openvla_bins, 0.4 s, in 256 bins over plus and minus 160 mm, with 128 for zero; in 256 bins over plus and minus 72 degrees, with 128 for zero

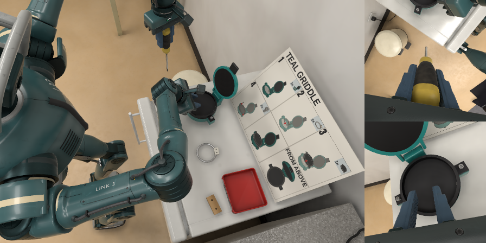R 48 -74 936, 48 8 87, 30 92 -25, 26. L -55 -260 832, -3 44 90, -80 53 -29, 29. Base. Camera 1743, 4 -43 -90

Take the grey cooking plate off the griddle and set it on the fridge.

121 133 122 133 116 190 60 119 122 126 128 128 128 1 128 128 128
